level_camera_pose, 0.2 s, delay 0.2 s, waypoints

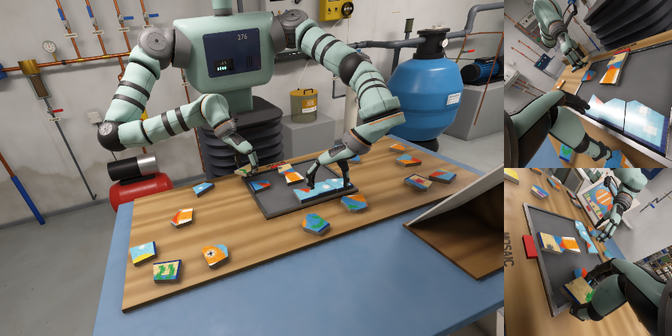R -55 369 673, -1 100 2, 73 1 -68, 38, tips 13 12 104, 18 63 105, 3 62 105. L 156 368 557, 0 100 1, 99 0 -17, 69, tips 12 2 105, 18 -80 106, 3 -80 105. Base. Camera 434, -5 48 88, 99 10 0
R486592418499600502573501432038t500500500i500500500m500500500 L539592389500600501599500483069t500500500i500500500m500500500 B500500500

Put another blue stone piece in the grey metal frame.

R501594425499600500547500412023t500506499i500496500m500498499 L552594383500600500599500514070t500501500i500501500
